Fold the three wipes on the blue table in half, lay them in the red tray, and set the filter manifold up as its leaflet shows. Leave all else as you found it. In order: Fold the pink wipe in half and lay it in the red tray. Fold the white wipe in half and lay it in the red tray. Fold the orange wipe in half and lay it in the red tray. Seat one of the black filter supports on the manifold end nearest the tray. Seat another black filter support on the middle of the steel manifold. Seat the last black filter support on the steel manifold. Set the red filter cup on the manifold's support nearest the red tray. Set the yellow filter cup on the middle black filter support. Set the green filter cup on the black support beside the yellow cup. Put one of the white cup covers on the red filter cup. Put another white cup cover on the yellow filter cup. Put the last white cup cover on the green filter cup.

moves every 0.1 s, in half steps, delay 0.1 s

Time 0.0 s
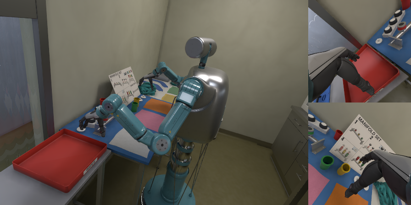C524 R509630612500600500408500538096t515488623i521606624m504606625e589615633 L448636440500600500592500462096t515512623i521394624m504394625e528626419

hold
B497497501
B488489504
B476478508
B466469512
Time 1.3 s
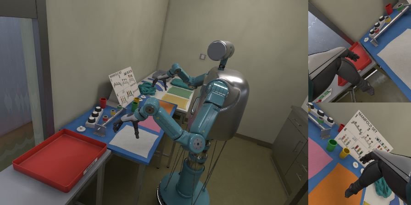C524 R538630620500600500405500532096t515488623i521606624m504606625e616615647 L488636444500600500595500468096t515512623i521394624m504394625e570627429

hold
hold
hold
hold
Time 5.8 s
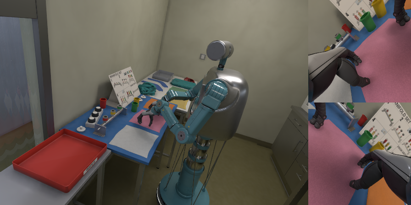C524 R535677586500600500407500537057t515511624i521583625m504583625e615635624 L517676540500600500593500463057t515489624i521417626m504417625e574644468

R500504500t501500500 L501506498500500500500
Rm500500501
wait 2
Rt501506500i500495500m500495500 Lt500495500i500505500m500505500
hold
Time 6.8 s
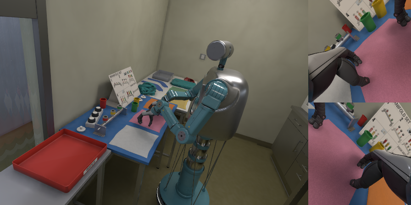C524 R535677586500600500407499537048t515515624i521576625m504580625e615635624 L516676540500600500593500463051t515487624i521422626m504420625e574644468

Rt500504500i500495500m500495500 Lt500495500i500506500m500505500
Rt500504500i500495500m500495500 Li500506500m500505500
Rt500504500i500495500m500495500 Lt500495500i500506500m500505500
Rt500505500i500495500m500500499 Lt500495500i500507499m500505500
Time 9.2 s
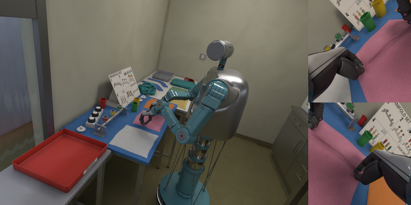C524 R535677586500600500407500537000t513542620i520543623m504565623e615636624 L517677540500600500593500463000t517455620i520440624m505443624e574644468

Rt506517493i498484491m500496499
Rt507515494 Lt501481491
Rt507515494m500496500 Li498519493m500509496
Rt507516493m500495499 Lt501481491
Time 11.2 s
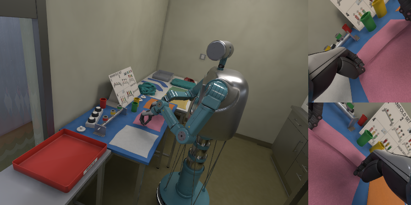C524 R535677586500600500407500537000t511548619i520539621m504563623e615635624 L517676540500600500593500463000t519455621i524440625m505445624e574644468

R499484502 L499486502
R500480500 L499478502
R500476500 L500476500
R500476500 L500476500
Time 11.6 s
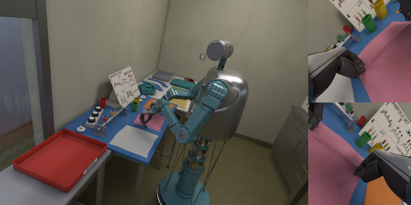C524 R535672586500600500407500537000t511548619i520539621m505562624e614635624 L517672540500600500593500463000t519455621i524440625m505445624e573644469

R499476502 L500476500
R500478500 L500478500
R500482500 L500482500
R498486499 L500486500
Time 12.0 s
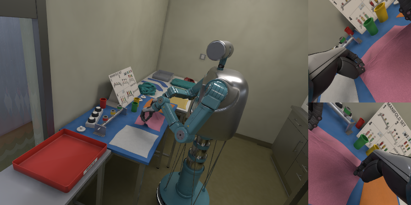C524 R535668587500600500407500537000t511548619i520539621m505562624e613634624 L517668540500600500593500463000t519455621i524440625m505445624e572643470

R498492499 L500492500
hold
hold
hold
R500492500 L500492500
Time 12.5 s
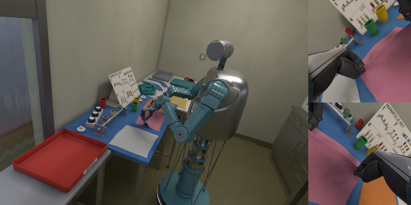C524 R535667586500600500407500537000t511548619i520539621m505562624e613634624 L517667540500600500593500463000t519455621i524440625m505445624e572643470

R500484500500500503500 L500484500500500503500
R502478501 L500478500
R502476501502500504500 L501476498502500504500
R499470502 L500470500502500504500
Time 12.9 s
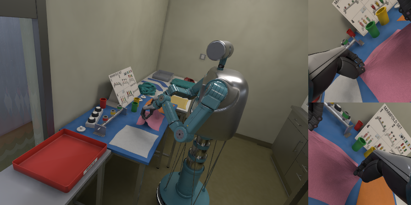C524 R535663586498600501407498537000t511548619i520539621m505562624e612634625 L517663540498600501593502463000t519455621i524440625m505445624e571643470

R500468500502500504500 L501468498502498504500
R500464500502498504500 L500464500502498504500
R500464500502498504500e489490509 L501462498502500504500
R500462500501500506500e486490510 L501462498501500506500
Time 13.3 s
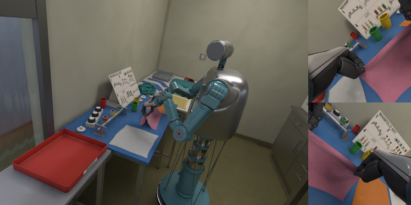C524 R535656587495600502407495536000t511548619i520539621m505562624e610632626 L517655540495600502593506464000t519455621i524440625m505445624e570643471

R500462500501500506500 L501462498501500506500
R500462500502500504500 L502462501501500506500e484494506
R500462500502498504500 L502462501502498504500e474486499
R500464500502498504500 L501466498502498504500e469484492
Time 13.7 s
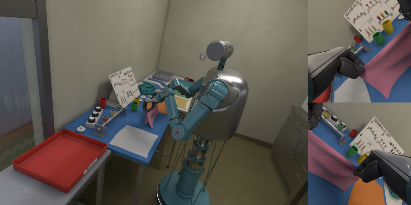C524 R535648587491600503407491535000t511548619i520539621m505562624e607630627 L517648540491600503593509465000t519455621i524440625m505445624e566641472

R502466501502500504500 L501466498e473486496
R500470500502500504500 L500468500500500503500
R500472500502500504500 L500472500500500503500
R499476502 L500476500502500504500
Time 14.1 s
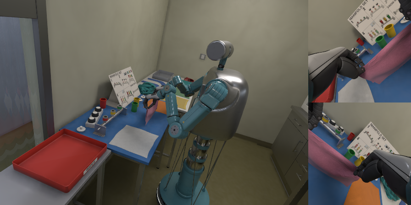C524 R535641587488599505407488535000t511548619i520539621m505562624e605629627 L517641540489599504593512465000t519455621i524440625m505445624e562639472

R500480500500500503500 L501482498
L501490498
hold
hold
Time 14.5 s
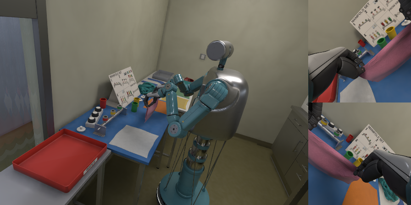C524 R535638587487599505407486535000t511548619i520539621m505562624e604628627 L517638540488599505593513465000t519455621i524440625m505445624e561639473

hold
R500500500
hold
hold
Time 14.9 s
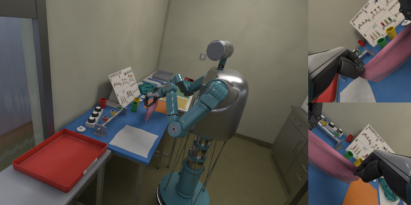C524 R535638587487599505407486535000t511548619i520539621m505562624e604628627 L517638540488599505593513465000t519455621i524440625m505445624e561639473

hold
hold
hold
hold
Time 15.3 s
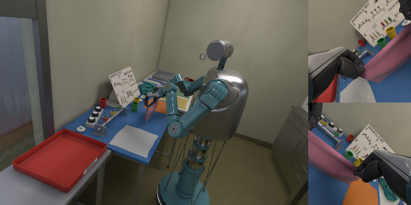C524 R535638587487599505407486535000t511548619i520539621m505562624e604628627 L517638540488599505593513465000t519455621i524440625m505445624e561639473

hold
hold
hold
hold
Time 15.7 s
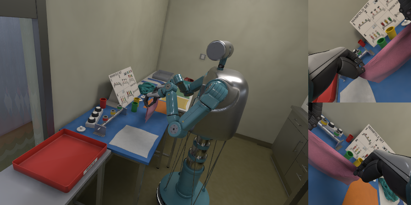C524 R535638587487599505407486535000t511548619i520539621m505562624e604628627 L517638540488599505593513465000t519455621i524440625m505445624e561639473

hold
hold
hold
hold
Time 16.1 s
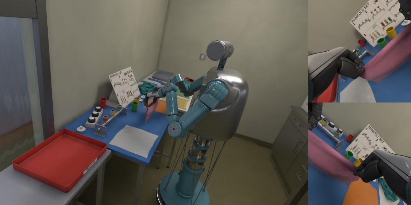C524 R535638587487599505407486535000t511548619i520539621m505562624e604628627 L517638540488599505593513465000t519455621i524440625m505445624e561639473

hold
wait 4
R499490502502498504500 L499488502501498506500
R495478504503498507500 L499478502501498508500
R492470504503498510500 L497470500503498510500
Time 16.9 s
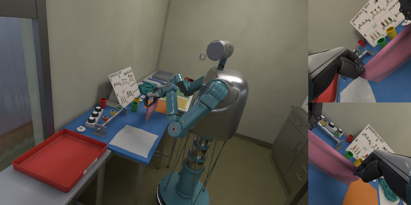C524 R535637587485599505407484534000t511548619i520539621m505562624e604628627 L517637540485599505593516466000t519455621i524440625m505445624e561638473

R492466501503498510500 L497466500503498510500m500509496
R493468503503496510500 L496468502503496510500
R495474504503498510500 L499474502504498508500
R496484502 L499486502
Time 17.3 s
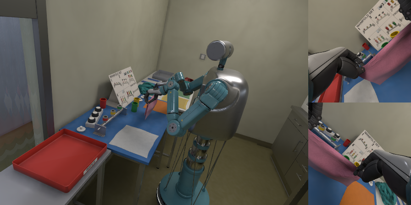C524 R533631588479597507408478532000t511548619i520539621m505562624e602626628 L516630540479597507592522468000t519455621i524440625m504446624e559637475

L498494499
hold
Ri498488493 L500500500
hold
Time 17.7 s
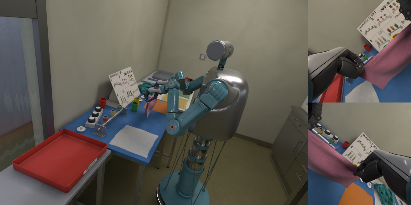C524 R532629588477597508408476532000t511548619i520539621m505562624e602626628 L516629540478597508592524468000t519455621i524440625m504446624e559637475

hold
hold
hold
B500502500
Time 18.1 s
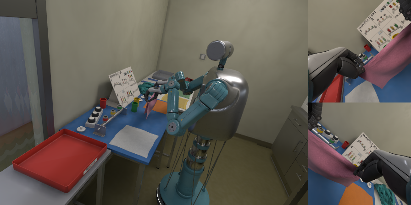C524 R532629588477597508408476532000t511548619i520539621m505562624e602626628 L516629540478597508592524468000t519455621i524440625m504446624e559637475

B501508500
B501517500
B501526500
B501534501
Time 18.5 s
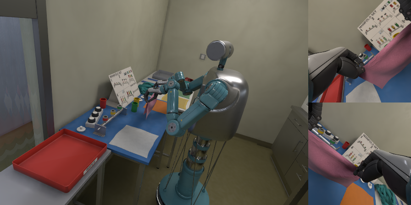C524 R530629584477597507408476532000t511548619i520539621m505562624e599626622 L514629536478597508592524468000t519455621i524440625m504446624e556637469

B501541501
B502548500
B502554500
B502559501
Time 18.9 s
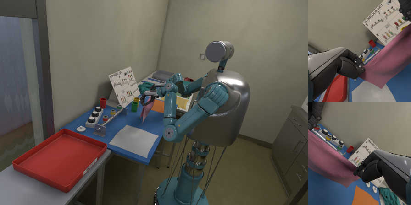C524 R524629566477597508408476532000t511548619i520539621m505562624e592626603 L508629518478597508592524468000t519455621i524440625m504446624e549637450

B502563501
B502566501
R500500500 B503569501
B503570501
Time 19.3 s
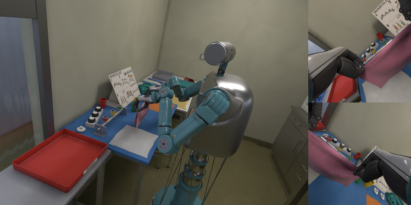C524 R512629535477597508408476531000t511548619i520539621m505562624e581626576 L496629488478597508592524469000t519455621i524440625m504446624e539637423

B503570501
B502568501
B502566500
B502563500
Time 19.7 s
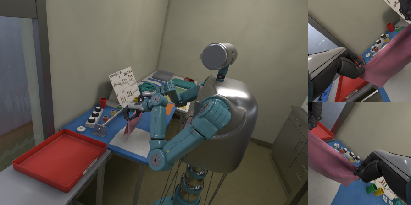C524 R503629510477597508408476531000t511548619i520539621m505562624e571626547 L487629462478597508592524469000t519455621i524440625m504446624e529637394

B502558501
B502553501
B502547501
B501540500
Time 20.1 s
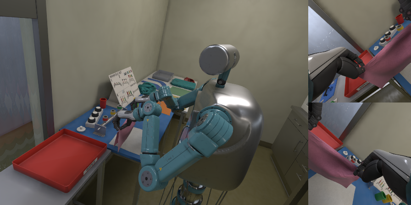C524 R493629484477597508408476531000t511548619i520539621m505562624e562626525 L478629436478597508592524469000t519455621i524440625m504446624e521637372

B501532500
B501524500
B501515501
B500507500
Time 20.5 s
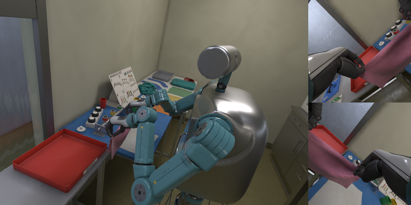C524 R490629474477597508408476531000t511548619i520539621m505562624e558626515 L474629426478597508592524469000t519455621i524440625m504446624e517637361

B503506500
L502500501499498502500 B509515500
B516528501
B523540501
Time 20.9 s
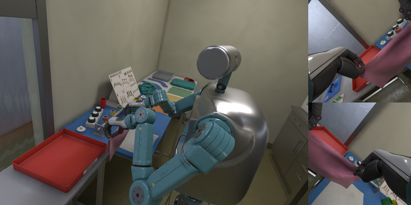C524 R487629471477597507408476531000t511548619i520539621m505562624e553626510 L471629423477597507592524470000t519455621i524440625m504446624e512637356

B528548500
B530551500
B529551500
B527547501
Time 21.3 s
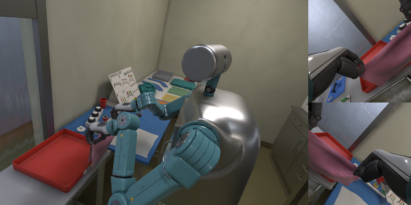C524 R468629454477597507408476531000t511548619i520539621m505562624e535626493 L452629406477597507592524470000t519455621i524440625m504446624e494637340

B523540501
B517529500
B509517500
hold
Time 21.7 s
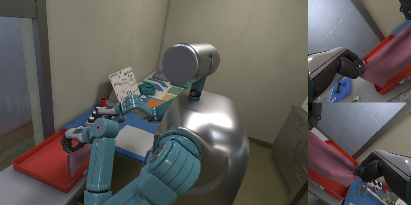C524 R453629441477597508408476531000t511548619i520539621m505562624e523626482 L438629393477597508592524470000t519455621i524440625m504446624e482637329

hold
hold
hold
L498500499
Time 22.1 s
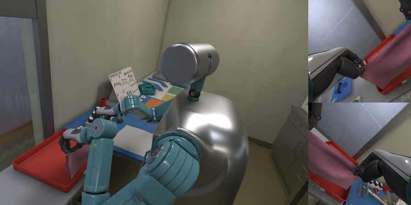C524 R454629441477597507408476531000t511548619i520539621m505562624e523626482 L439629393477597507592524470000t519455621i524440625m504446624e482637329

hold
hold
hold
hold
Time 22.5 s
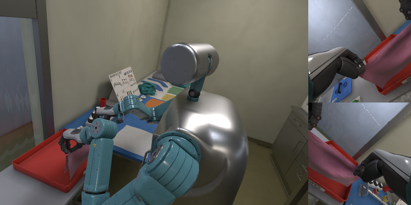C524 R454629441477597507408476531000t511548619i520539621m505562624e523626482 L439629393477597507592524470000t519455621i524440625m504446624e482637329

hold
hold
hold
hold
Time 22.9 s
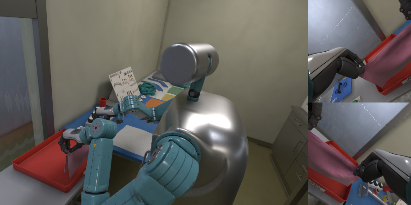C524 R454629441477597507408476531000t511548619i520539621m505562624e523626482 L439629393477597507592524470000t519455621i524440625m504446624e482637329

hold
hold
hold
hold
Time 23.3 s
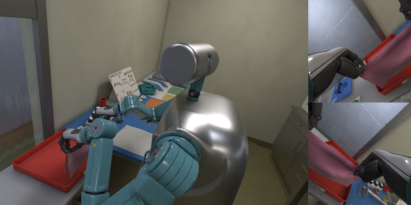C524 R454629441477597507408476531000t511548619i520539621m505562624e523626482 L439629393477597507592524470000t519455621i524440625m504446624e482637329

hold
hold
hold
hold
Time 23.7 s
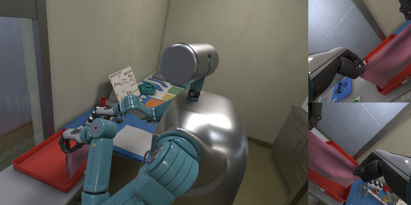C524 R454629441477597507408476531000t511548619i520539621m505562624e523626482 L439629393477597507592524470000t519455621i524440625m504446624e482637329

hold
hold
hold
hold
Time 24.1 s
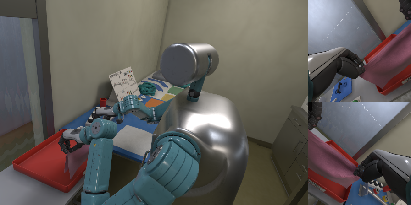C524 R454629441477597507408476531000t511548619i520539621m505562624e523626482 L439629393477597507592524470000t519455621i524440625m504446624e482637329

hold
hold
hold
R492500504 L492500504e491494499
R481500509 L481500509e481488496
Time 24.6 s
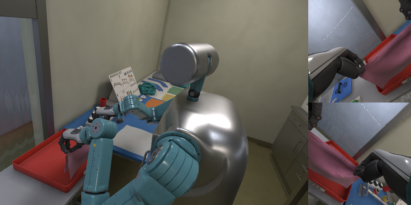C524 R454629441477597507408476531000t511548619i520539621m505562624e523626482 L438629393477597507592524470000t519455621i524440625m504446624e482637329

R474500513 L472500512e472482495
R470500515 L468500514e476484500
R466500517 L466500517
R460500518 L462500519500502500500
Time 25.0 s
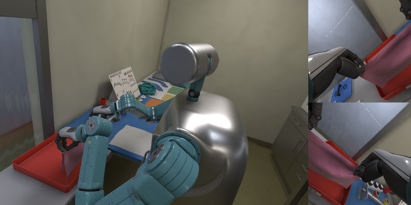C524 R448629444477597507408476531000t511548619i520539621m505562624e521624483 L433629396477597507592524470000t519455621i524440625m504446624e477633329

R457502519 L456500520
R454502519 L454502519
R452500522 L452502520e473478503
R449500523500502500500 L450502521e465470497
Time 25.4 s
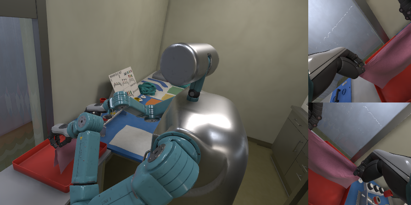C524 R439629448477597507408476531000t511548619i520539621m505562624e518622483 L424629400477597507592524469000t519455621i524440625m504446624e473630332

R448502522 L446502520502502501500e469472502
R448502522 L445504522e479478512
R448504522 L447504523e478476514
R447504523 L447502523e470466508
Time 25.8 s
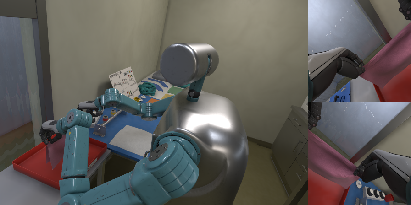C524 R428630453478597508408477532000t511548619i520539621m505562624e514619482 L412630405477597508592524469000t519455621i524440625m504446624e467624334

R445506522 L445506522e473468510
R443506521 L442506520
R444510519 L444510519
R447512519 L446510518
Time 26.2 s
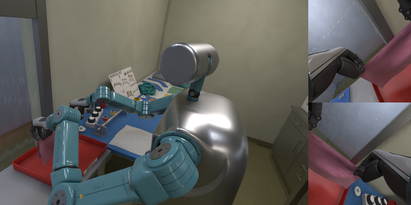C524 R416631457478597508408477531000t511548619i520539621m505562624e509616479 L400631409477597508592524469000t519455621i524440625m504446624e462618337

R450512516 L450512516
R452514515 L452514515
R459514513 L458516514
R465516512 L465514512
